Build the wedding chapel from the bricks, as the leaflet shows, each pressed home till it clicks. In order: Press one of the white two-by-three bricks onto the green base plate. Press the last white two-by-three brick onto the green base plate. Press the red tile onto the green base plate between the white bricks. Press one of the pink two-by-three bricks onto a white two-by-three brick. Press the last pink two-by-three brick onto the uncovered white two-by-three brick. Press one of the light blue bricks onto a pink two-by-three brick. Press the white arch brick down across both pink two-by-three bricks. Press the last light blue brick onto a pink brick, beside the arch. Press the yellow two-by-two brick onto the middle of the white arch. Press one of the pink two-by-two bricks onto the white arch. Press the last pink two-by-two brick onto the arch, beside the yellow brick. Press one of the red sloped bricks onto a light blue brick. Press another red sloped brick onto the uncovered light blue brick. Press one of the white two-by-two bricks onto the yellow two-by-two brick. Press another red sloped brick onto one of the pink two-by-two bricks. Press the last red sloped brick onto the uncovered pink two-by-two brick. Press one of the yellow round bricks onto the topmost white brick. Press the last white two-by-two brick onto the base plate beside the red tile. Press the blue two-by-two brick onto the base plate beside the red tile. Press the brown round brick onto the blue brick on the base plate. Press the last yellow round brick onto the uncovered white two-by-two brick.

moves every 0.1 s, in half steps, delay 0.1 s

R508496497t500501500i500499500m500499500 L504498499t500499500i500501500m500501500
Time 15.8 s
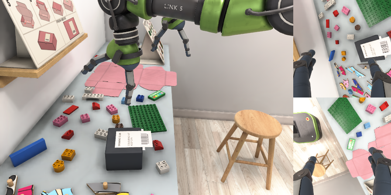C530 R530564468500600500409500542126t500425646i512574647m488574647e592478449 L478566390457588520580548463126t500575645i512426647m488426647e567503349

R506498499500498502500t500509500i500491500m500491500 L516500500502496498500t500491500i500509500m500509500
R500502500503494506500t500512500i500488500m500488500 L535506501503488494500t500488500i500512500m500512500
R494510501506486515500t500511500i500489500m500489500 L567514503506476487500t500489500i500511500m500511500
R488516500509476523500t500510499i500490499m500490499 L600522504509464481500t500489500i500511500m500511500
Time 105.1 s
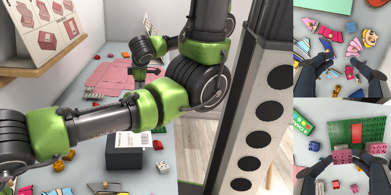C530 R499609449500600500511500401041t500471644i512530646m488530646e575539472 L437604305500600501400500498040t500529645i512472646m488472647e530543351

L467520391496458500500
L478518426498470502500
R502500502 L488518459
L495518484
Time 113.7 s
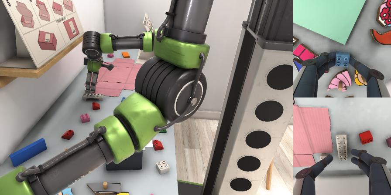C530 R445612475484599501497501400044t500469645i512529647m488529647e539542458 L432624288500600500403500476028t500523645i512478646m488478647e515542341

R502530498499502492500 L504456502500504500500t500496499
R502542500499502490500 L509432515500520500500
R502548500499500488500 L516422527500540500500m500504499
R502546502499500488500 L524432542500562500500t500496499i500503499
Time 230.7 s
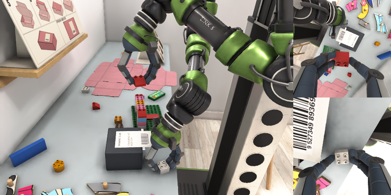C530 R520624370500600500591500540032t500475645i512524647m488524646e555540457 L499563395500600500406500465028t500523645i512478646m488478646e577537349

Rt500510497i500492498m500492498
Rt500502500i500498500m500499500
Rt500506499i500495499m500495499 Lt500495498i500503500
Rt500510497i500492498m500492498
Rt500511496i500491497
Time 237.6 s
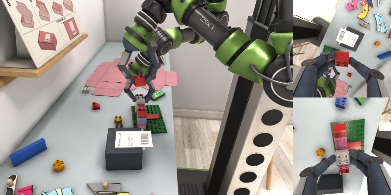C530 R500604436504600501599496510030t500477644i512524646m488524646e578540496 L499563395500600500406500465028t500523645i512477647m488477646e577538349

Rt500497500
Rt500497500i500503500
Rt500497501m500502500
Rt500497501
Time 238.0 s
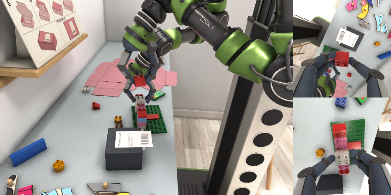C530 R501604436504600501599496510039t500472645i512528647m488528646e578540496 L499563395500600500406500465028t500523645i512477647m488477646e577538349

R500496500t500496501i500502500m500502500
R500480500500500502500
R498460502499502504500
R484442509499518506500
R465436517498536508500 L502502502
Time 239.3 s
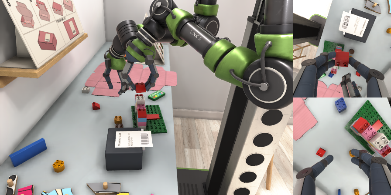C530 R472600448501600499573499432044t500469645i512530647m488530646e559543479 L500581415500600499402499480028t500523645i512477647m488477646e567540350

R396540542502582500500 L508574590502518498500
R405538540502576502500 L507558567502514498500
R423530534502564502500 L505542540
R443524524502548502500 L504532519
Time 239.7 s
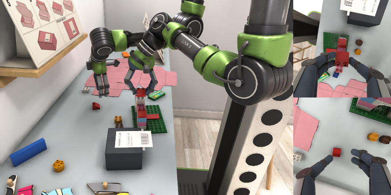C530 R456607454500600500537499407044t500469645i512530647m488530646e541541471 L501591428500600500401500488028t500523645i512477647m488477646e561542355

R466520515500530500500 L503522507500502500500
R484520507500514500500 L504516501
R496518501 L502510500
R500516500 L502508500
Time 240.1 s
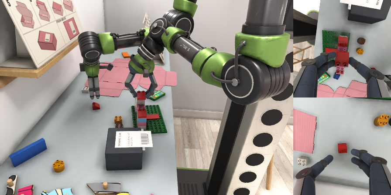C530 R451610456500600500525500403044t500469645i512530647m488530646e535539470 L501595429500600500401500489028t500523645i512477647m488477646e561542356

R502512500
hold
hold
hold
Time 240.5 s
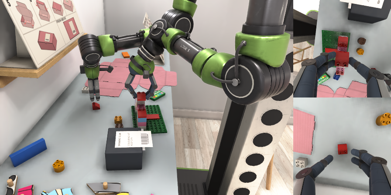C530 R451612456500600500525500403044t500469645i512530647m488530646e534539470 L501595429500600500401500489028t500523645i512477647m488477646e561542356

hold
hold
hold
L502498498
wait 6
L503512497500500498500
L501526494501500496500
L503534497
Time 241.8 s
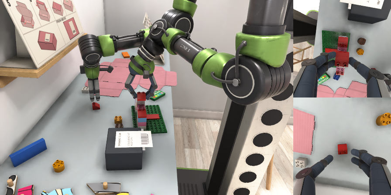C530 R451612456500600500525500403044t500469645i512530647m488530646e534539470 L501596428501600500401501489028t500523645i512477647m488477646e561542355

L502534500
L502528502
L502522502
L502518502
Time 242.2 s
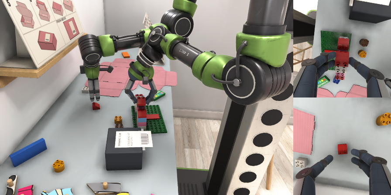C530 R451612456500600500525500403044t500469645i512530647m488530646e534539470 L501601428502600500401502489028t500523645i512477647m488477646e561542356

L502514500
L502510500
hold
hold
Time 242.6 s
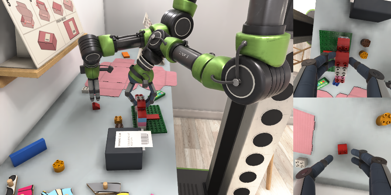C530 R451612456500600500525500403044t500469645i512530647m488530646e534539470 L501603428502600500401502489028t500523645i512477646m488478646e561542356

hold
Lt500497500i500505499m500505499
hold
hold
Lt500489497i500510497m500510497
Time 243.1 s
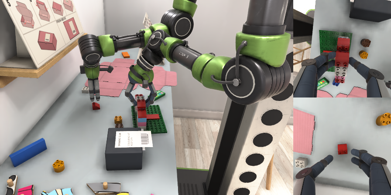C530 R451612456500600500525500403044t500469645i512530647m488530646e534539470 L502603428502600500401502489028t500523645i512478646m488478646e561542356

Lt500479492i500517494m500517494
Lt500473488i500523491m500522491
Li500522491
L502504500i500523491m500523491
L500510500500500498500
L500516500501500496500
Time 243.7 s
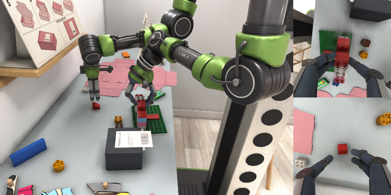C530 R451612456500600500525500403044t500469645i512530647m488530646e534539470 L501604428502600500401502489025t500521645i512479646m488479646e561542356

L500522500501500494500
R500500500 L500528500499500494500
L500530500499500494500
Lt500474488i500523492m500522492
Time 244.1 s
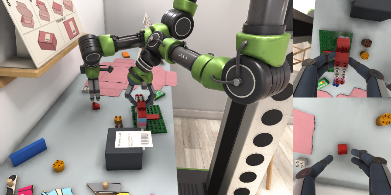C530 R451612456500600500525500403044t500469645i512530647m488530646e534539469 L501605428505600501401505489025t500520644i512478646m488478646e561542357

L502520498
L504512499
L504504499
L504502499
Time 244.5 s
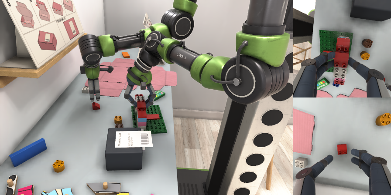C530 R451612456500600500525500403044t500469645i512530647m488530646e534539469 L501605428506600501401506489025t500519643i512478646m488478646e561542357

L504502499
hold
hold
hold
R504516499 L504502501500500498500t500480492i500518494m500518494
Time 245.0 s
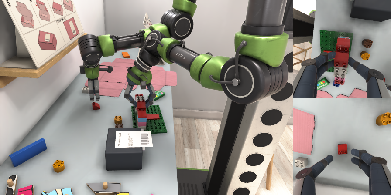C530 R451612456500600500525500403044t500469645i512530647m488530646e534539470 L501605428507600501401507489025t500520643i512478646m488478646e561542357

R505536497500502500500 Lt500493498i500506499m500506499
R505550497 Lt500501500i500499500m500499500
R504556499 Lt500502500i500498500m500498500
R502554500 Lt500503500i500497500m500497500
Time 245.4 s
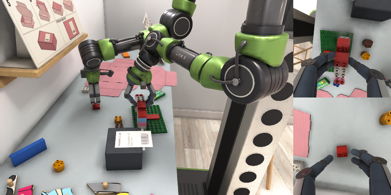C530 R451618455500600500524500403044t500469645i512530647m488530646e533538469 L501605428507600501401507489029t500522644i512476646m488476646e561542357

R504548501 Lt500503500i500496500m500496500
R502532500 Lt500503500
Lm500498500
Lt500503501m500499500
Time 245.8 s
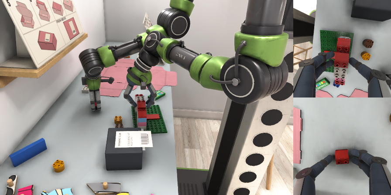C530 R451625455500600500524500403044t500469645i512530647m488530646e531537468 L501605428508600501401508489036t500525644i512472647m488472646e561542357

Rt500504500i500496500m500496500 Lt500503501i500499500m500499500
Ri500495500m500495500 Lt500503501
Rt500504500 Lt500503501
Rt500504500i500495500m500495500
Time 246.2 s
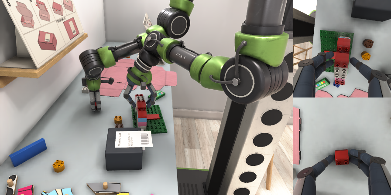C530 R451625455500600500524500403036t500472645i512526646m488526646e530537468 L501605428508600501401508489040t500529645i512472647m488472646e561542357

Rt500504500
hold
Rt500509497i500493498m500493498
Rt500512496i500490497m500490497
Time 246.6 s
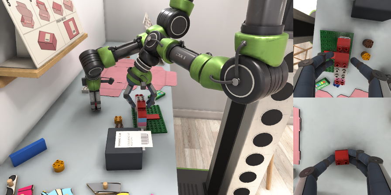C530 R451625455500600500524500403029t500476645i512523646m488522646e530537468 L501605428508600501401508489041t500530645i512472647m488472646e561542357

Rt500510497m500491498 L500498500t500501500i500498500m500498500
Ri500492498 L502488500499500504500
Rt500508498m500493498 L502474500499500506500i500499500
Rt500507498i500493498 L502456498498500508500t500501500
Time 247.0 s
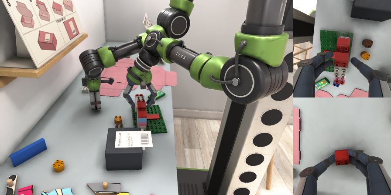C530 R451625455500600500524500403027t500477644i512522646m488521646e530537468 L501604428506600501401506489043t500530645i512470647m488470646e561542357

Ri500494498m500494498 L502442498500500510500
Rt500506499i500494499 L502442500500500510500
Ri500495499m500495499 L504450501
L502468500
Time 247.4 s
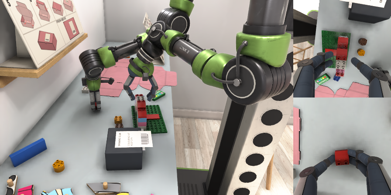C530 R451625455500600500524500403028t500477645i512521646m488521646e530537468 L501595428501600500401501489044t500531645i512470647m488470646e561542355

L502482500500500502500
Rt500505499i500496499
Rm500496499
Rt500504499i500497499
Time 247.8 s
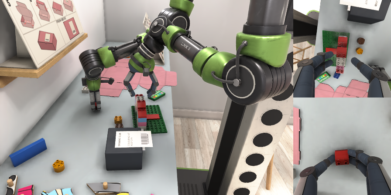C530 R451625455500600500524500403028t500477645i512522646m488522646e530537468 L501593428500600500401500489044t500531645i512470647m488470646e561542355

Rm500497499
R502488500t500503499
R502468500
R507444504500494500500
R518420512500484500500t500504499
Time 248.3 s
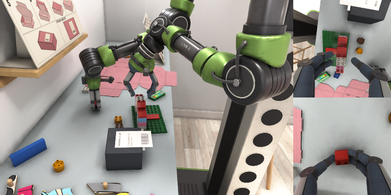C530 R452621455500600500525500403028t500476645i512522646m488522646e532538469 L501593428500600500401500489044t500531645i512470647m488470646e561542355

R537414525500464500500t500505499i500496499m500496499
R560422541500442500500
R580436547500424500500t500506499
R593446550502414500500
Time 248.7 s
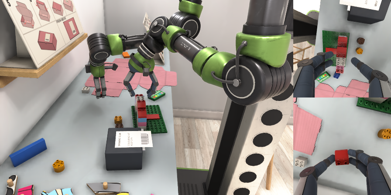C530 R459609460500600499549499413028t500477645i512522646m488522646e548542475 L501593428500600500401500489044t500531645i512470647m488470646e561542355

R606446541502412502500 L493500503500498500500
R619442527502410502500t500504499 L474500504
R626438513500412502500i500497499m500497499 L446506510500496500500
R629438501500416500500t500503499 L414514515500494502500
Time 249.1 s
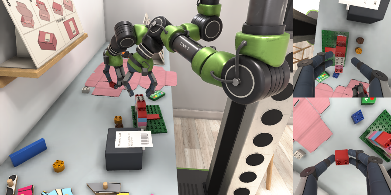C530 R477600465500600500584500446028t500477645i512522646m488522646e573542484 L498593429500600500401501488044t500531645i512470647m488470646e560542358

R618442496500426500500 L397534518500494502500
R595454495500442500500 L394558515
R566468497500460500500 L410570508
R538482496500478500500t500504499 L432568503
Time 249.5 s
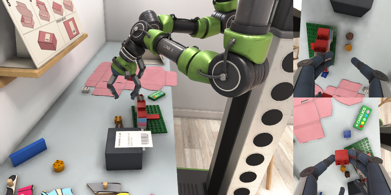C530 R493592465500600500598500479028t500476645i512522646m488522646e591537491 L482601432500600500401500485044t500531645i512470647m488470646e554543368

Rm500496499 L457556498
Rt500505498 L478542497
L494530499500502500500
Ri500496499 L500520500
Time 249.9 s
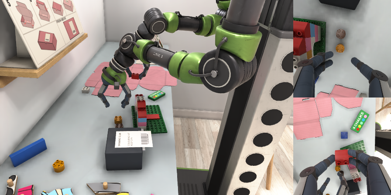C530 R495591465500600500599500483028t500477645i512522646m488522646e593536492 L476609431500600500401500486044t500531645i512470647m488470646e552543371

Rt500506499i500495499m500495499 L502514500
Ri500494499m500494499 L500508500
Rt500507499
L500502498
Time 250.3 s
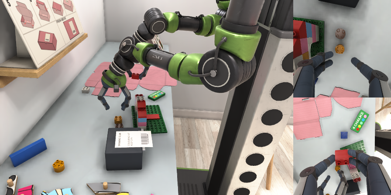C530 R495591465500600500599500483028t500477645i512522646m488521646e593536492 L476611432500600500401500486044t500531645i512470647m488470646e551543371

Rt500505499i500496499m500496499
Rt500504499i500497499m500497499
Rt500502499i500498499m500498499
hold
Rt500501500i500499500m500498500
Rt500503499i500498499m500497499
Rt500505499i500496499m500496499
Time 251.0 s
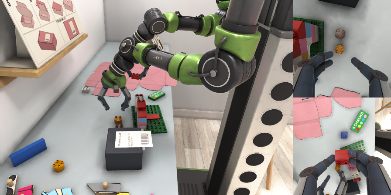C530 R495591465500600500599500483029t500476645i512522646m488522646e593536492 L476611432500600500401500486044t500531645i512470647m488470646e551543371

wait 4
L512510494500504500500
Rt500504499i500497500 L519520490500506500500
Rm500497499 L521534488500508500500
L517540489
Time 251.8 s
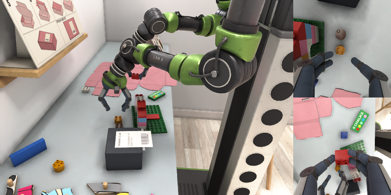C530 R495591465500600500599500483028t500477645i512522646m488522646e593536492 L478613431500600500401500488044t500531645i512470647m488470646e553543370

L510544494
R500500498t500503499 L505544497
L502542500
Ri500498499m500498499 L502540498
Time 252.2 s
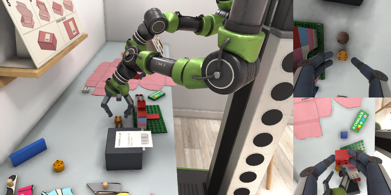C530 R495591465500600500599500483028t500476645i512522647m488522646e593536492 L479620430500600500400500490044t500531645i512470647m488470646e553543370

L502528498
R502498498i500497499
Rt500505499i500496499m500496499
Rt500506499i500495499m500495499 Lt500496500i500504500m500504500
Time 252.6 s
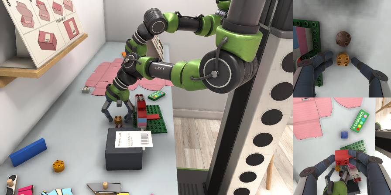C530 R495591465500600500599500483029t500476645i512522647m488522646e593536492 L479624430500600500400500490044t500531645i512470647m488470646e552543371

Rt500506498 Lt500495500i500505500m500510500
Lt500495500i500505500m500506500
Rt500505499 Lt500495500i500505500m500504500
Rt500504499 Lt500495500i500505500m500503500
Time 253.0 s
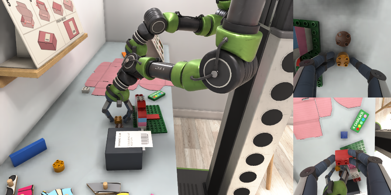C530 R495591465500600500599500483028t500477645i512522647m488522646e593536492 L479624430500600500400500490034t500526645i512475647m488477646e552543371

Lt500498500i500502500m500502500
Ri500496499m500496499 Lt500490497i500507498m500508498
Lt500498500i500501500m500501500
Rt500504499m500497499 Lt500495498i500505499m500503499
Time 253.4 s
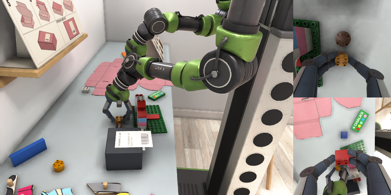C530 R495591465500600500599500483028t500477645i512522647m488522646e593536492 L479624430500600500400500490025t500521645i512479646m488479646e552543371

Ri500497499 Lt500491497i500508498m500506498
Lm500507498
hold
Lt500493498
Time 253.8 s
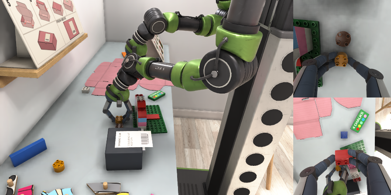C530 R495591465500600500599500483028t500477645i512522647m488522646e593536492 L479624430500600500400500490024t500520644i512479646m488480646e552543371

hold
Li500507498m500506499
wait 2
R505500487500494500500 L500480500t500494498m500505498
R509500469500488500500 L500458498i500506498
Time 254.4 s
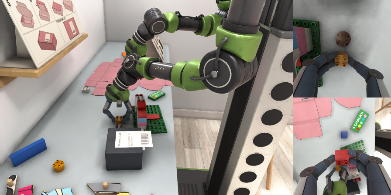C530 R495591465500600500599500483028t500477645i512522647m488522646e593536492 L479624430500600500400500490024t500521644i512479646m488480646e552543370

R516502446500480500500 L504428491500504502500t500494499
R520502429500474500500 L509408479500510500500
R523502417500470500500 L523410452500516500500i500507498m500504499
R524502413500468500500 L535424426500520500500t500493498
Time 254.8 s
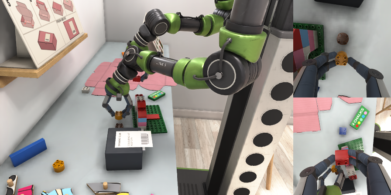C530 R497591456500600500600500494028t500477645i512522647m488522646e590537497 L480613428500600500400500493024t500521645i512479646m488481645e556543366

R522502423498472500500 L539448419500516500500
R518504439498478500500 L535466430500512500500t500495498i500506498m500502500
R511510461498486500500 L522480456
R506516481 Lt500496499m500501500
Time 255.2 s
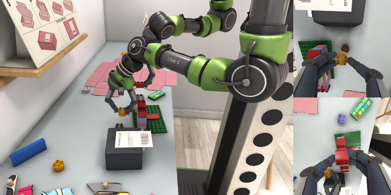C530 R501592444500600500600500509028t500477645i512522647m488522646e585537500 L485605416500600500400500502024t500521645i512479646m488481646e566541357

R501518494 Lm500502500
R500516500 Lt500495499
R500512500 Lt500496499i500505499m500501500
Lt500497499i500504499
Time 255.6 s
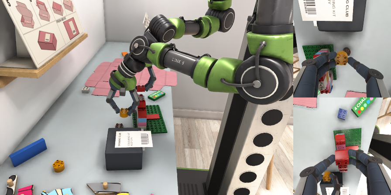C530 R501595443500600500599500511028t500477645i512522647m488522646e585538500 L486604415500600500400500502024t500521645i512479646m488481646e567541357

Lm500500499
hold
R502500500 Li500504499
Ri500495499 Lm500501500
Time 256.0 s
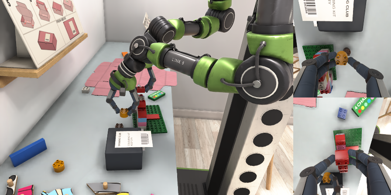C530 R501595443500600500599500511028t500477645i512522647m488522646e585538500 L486604415500600500400500502025t500521645i512478646m488480645e567541357

Lt500496499i500505499
Lm500502500
hold
hold
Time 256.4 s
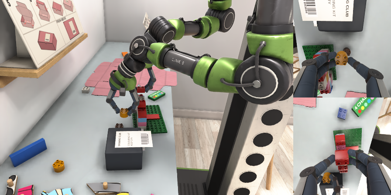C530 R501595443500600500599500511028t500477645i512522647m488522646e585538500 L486604415500600500400500502024t500521645i512478646m488481646e567541357

hold
hold
Lm500501500
Lt500497499
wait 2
R498512502502500498500
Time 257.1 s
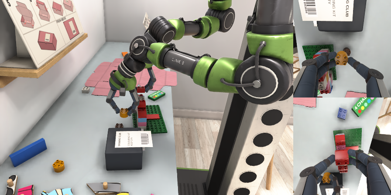C530 R501595443500600500599500511028t500477645i512522647m488522646e585538500 L486604415500600500400500502025t500521645i512478646m488481646e567541357

R495522505504500499500
R495530503
R498532500
R500528498502500500500
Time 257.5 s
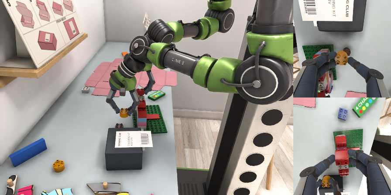C530 R500600444501600501599499511028t500477645i512522647m488522646e584538499 L486604415500600500400500502025t500521645i512478646m488481646e567541357

R500524498
R500518498
R500516498
hold
